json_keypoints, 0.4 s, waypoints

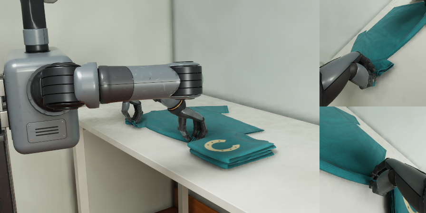R 548 118 15, 1 0 -100, 99 14 1, 2, tips 18 43 119, 25 60 123, 6 64 123, -14 63 121. L 420 427 15, 0 1 -100, -99 -14 0, 0, tips 18 -45 118, 25 -60 122, 6 -63 122, -14 -64 121. Base. Camera -17 -1198 507, 32 92 -25, 94 -33 -3
{"right": {"points": [546.6, 118.0, 135.3, 536.8, 116.7, 15.2, 558.9, 119.7, 15.5], "thumb": [18.2, 42.9, 118.9], "index": [24.7, 59.9, 122.7], "middle": [5.6, 63.5, 123.0], "ring": [-14.0, 63.2, 121.0]}, "left": {"points": [419.3, 426.1, 135.3, 409.7, 425.5, 15.2, 429.5, 428.3, 15.3], "thumb": [18.4, -45.0, 117.9], "index": [24.7, -60.1, 122.5], "middle": [5.6, -62.6, 122.4], "ring": [-14.1, -64.3, 121.0]}, "base": [0.0, 0.0, 0.000]}

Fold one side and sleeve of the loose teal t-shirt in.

{"right": {"points": [552.5, 119.0, 130.9, 537.1, 116.6, 10.9, 569.1, 121.0, 11.0], "thumb": [16.7, 31.2, 124.0], "index": [24.6, 62.4, 124.5], "middle": [5.6, 62.2, 124.7], "ring": [-13.8, 62.6, 121.1]}, "left": {"points": [425.7, 426.8, 130.8, 412.1, 426.1, 11.0, 436.7, 429.5, 10.7], "thumb": [17.8, -39.9, 120.7], "index": [24.5, -58.8, 123.2], "middle": [5.6, -61.3, 123.5], "ring": [-13.9, -59.3, 121.1]}}
